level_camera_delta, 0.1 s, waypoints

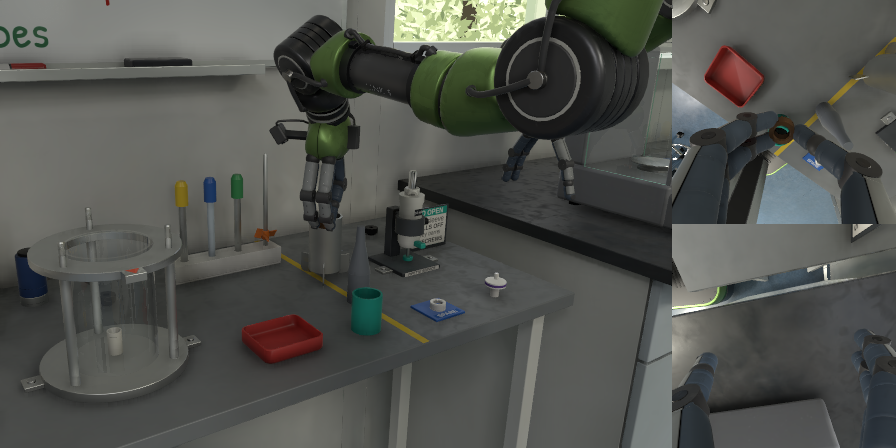R 388 291 1200, 0 100 0, -49 0 87, 126, tips 0 -75 146, 12 74 147, -12 74 147. L -6 278 897, -1 100 -4, 34 5 94, 13, tips 0 16 144, 12 -14 146, -12 -14 146. Base. Camera 436, 1 31 95, 100 -3 0

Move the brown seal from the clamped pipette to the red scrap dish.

R500500500500500500500 L453531429499480501487t500490496i500509496m500507498 B500499500
